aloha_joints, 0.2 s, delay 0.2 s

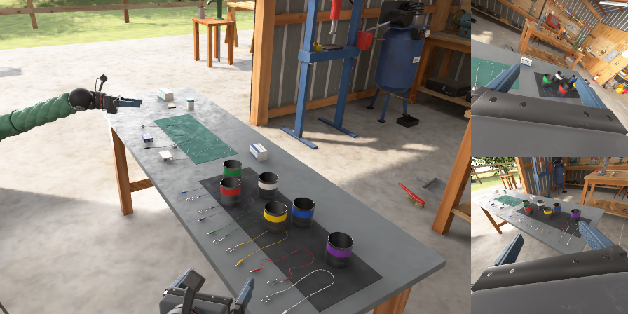R joints -24 46 64 119 108 -68 138, 485 -695 297, 86 46 -23, 50 -85 15, 110. L joints 48 54 -41 124 35 -38 -126, 798 183 315, 84 -54 -11, -50 -82 27, 110. Torso joints 654. Camera 169 -1083 833, 59 65 -48, 75 -66 3
[0.841, 0.945, -0.710, 2.173, 0.606, -0.659, -2.196, 1.00, -0.421, 0.807, 1.123, 2.074, 1.888, -1.191, 2.403, 1.00, 0.654]

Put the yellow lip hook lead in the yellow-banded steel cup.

[0.841, 0.945, -0.710, 2.173, 0.606, -0.659, -2.196, 1.00, -0.403, 0.817, 1.088, 2.078, 1.866, -1.191, 2.292, 1.00, 0.654]
